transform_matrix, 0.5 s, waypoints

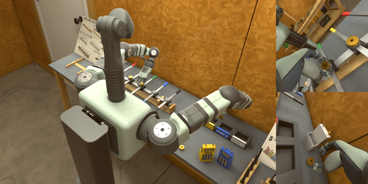R 645 -197 64, -6 8 -99, 76 65 1, 35, tips 12 15 104, 20 63 105, 6 63 105, -9 34 55. L 499 280 90, 0 0 -100, 99 12 0, 37, tips 12 -14 105, 20 -63 106, 5 -65 105, -9 -34 53. Base. Camera -374 -527 1031, 55 53 -65, 69 -73 -2
right matrix: -0.647 0.760 -0.061 0.645 0.755 0.650 0.084 -0.197 0.104 0.008 -0.995 0.064; gripper: 0.035; thumb: 0.012 0.015 0.104; index: 0.020 0.063 0.105; middle: 0.006 0.063 0.105; ring: -0.009 0.034 0.055
left matrix: -0.119 0.993 -0.004 0.499 0.993 0.120 0.004 0.280 0.005 -0.003 -1.000 0.090; gripper: 0.037; thumb: 0.012 -0.014 0.105; index: 0.020 -0.063 0.106; middle: 0.005 -0.065 0.105; ring: -0.009 -0.034 0.053
base: 0.000 0.000 0.000

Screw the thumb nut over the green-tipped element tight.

right matrix: -0.647 0.760 -0.061 0.645 0.756 0.650 0.084 -0.197 0.104 0.008 -0.995 0.065; index: 0.020 0.064 0.105; ring: -0.009 0.034 0.056
left matrix: -0.916 0.402 0.001 0.499 0.402 0.916 0.002 0.281 0.000 0.002 -1.000 0.090; gripper: 0.036; middle: 0.005 -0.064 0.105; ring: -0.009 -0.034 0.055
